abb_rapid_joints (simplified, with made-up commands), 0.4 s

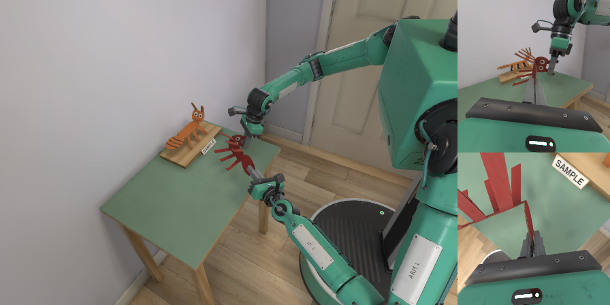R joints 47 36 -63 107 -131 79 32, 575 -120 740, 27 20 -94, 48 -88 -5, 5. L joints 11 37 -47 111 -25 2 -143, 524 41 781, 63 -78 0, -73 -59 -34, 0. Torso joints 565. Camera 415 712 1543, 19 -69 -70, -98 -20 -7
T_ROB_R: MoveAbsJ [46.7,36.4,-63.3,106.7,-130.6,79.1,31.9], v10, fine, tool0;
T_ROB_R: g_MoveTo 4.5;
T_ROB_L: MoveAbsJ [10.6,36.8,-47.4,110.6,-24.8,1.9,-142.8], v10, fine, tool0;
T_ROB_L: g_MoveTo 0.5;
Set_torso [564.7];

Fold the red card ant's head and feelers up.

T_ROB_R: MoveAbsJ [42.7,32.2,-58.5,107.2,-134.3,83.7,57.2], v60, fine, tool0;
T_ROB_R: g_MoveTo 7.3;
T_ROB_L: g_MoveTo 0.0;
